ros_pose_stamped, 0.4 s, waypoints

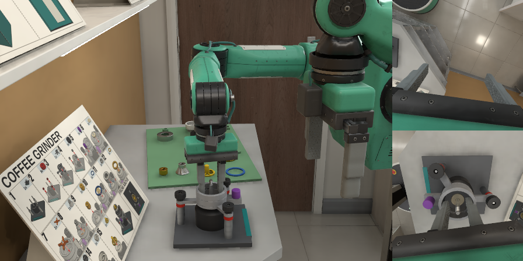R 527 167 985, 0 0 -100, 100 3 0, 31. L 430 559 1201, 0 0 -100, 0 100 0, 110. Camera 674 1087 1457, -12 -93 -34, -99 13 -3
right_pose: {position: {x: 0.5274, y: 0.1671, z: 0.9847}, orientation: {x: 0.696, y: 0.718, z: 0.000, w: 0.003}}
right_gripper: {position: 0.0310}
left_pose: {position: {x: 0.4302, y: 0.5588, z: 1.2008}, orientation: {x: 0.000, y: 1.000, z: 0.002, w: 0.000}}
left_gripper: {position: 0.1100}

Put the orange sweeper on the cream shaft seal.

right_pose: {position: {x: 0.5158, y: 0.1305, z: 1.0375}, orientation: {x: 0.696, y: 0.718, z: -0.001, w: 0.000}}
left_pose: {position: {x: 0.4299, y: 0.5591, z: 1.2008}, orientation: {x: -0.002, y: 1.000, z: 0.002, w: 0.000}}
